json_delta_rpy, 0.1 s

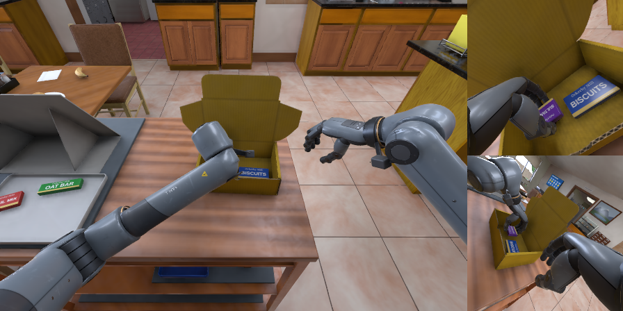R 532 -221 1009, 19 17 -97, 74 62 26, 29, tips 16 24 124, 26 70 124, 6 70 125, -15 70 121. L 593 25 894, 0 -1 -100, -100 7 0, 40, tips 17 -18 124, 26 -74 124, 6 -74 124, -15 -73 121. Base. Head 0 45. Camera 132 0 1398, 71 0 -71, 0 -100 0

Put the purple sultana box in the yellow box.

{"right": {"grip": 0.30}, "left": {"position": {"x": 0.1, "y": -0.4, "z": -4.2}, "grip": 0.26}}
